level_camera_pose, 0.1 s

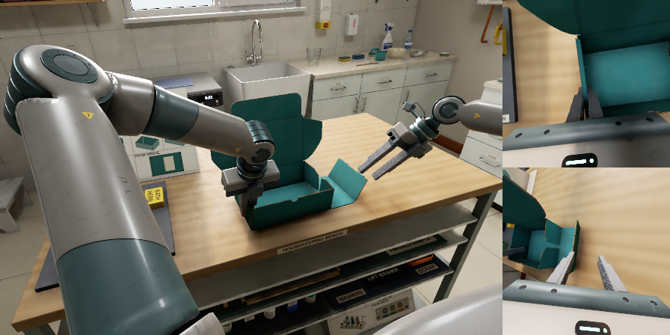R 337 478 752, -60 79 16, 79 55 27, 59. L -35 502 622, -12 94 33, 94 0 33, 9. Base. Camera 539, -2 51 86, 100 5 0
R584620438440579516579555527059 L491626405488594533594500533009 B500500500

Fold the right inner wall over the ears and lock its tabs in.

R577621435438577515578557526058 L491626405489594532594500534006
